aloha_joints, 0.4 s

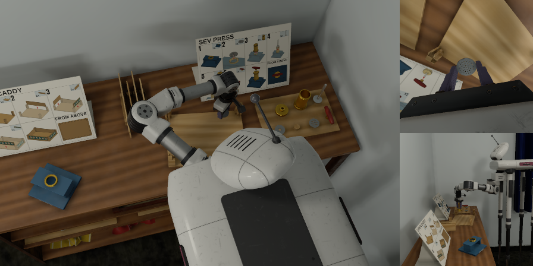R joints -43 103 96 125 82 77 61, 612 -131 134, -1 -1 -100, -62 78 0, 44. Torso joints 670. Base. Camera -166 280 1714, 40 -16 -90, -30 -95 4
[-0.747, 1.804, 1.673, 2.181, 1.428, 1.350, 1.065, 0.40, 0.670, 0.000, 0.000, 0.000]

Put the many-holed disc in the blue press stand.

[-1.059, 1.803, 1.648, 2.182, 1.413, 1.377, 1.263, 0.35, 0.670, 0.000, 0.000, 0.000]
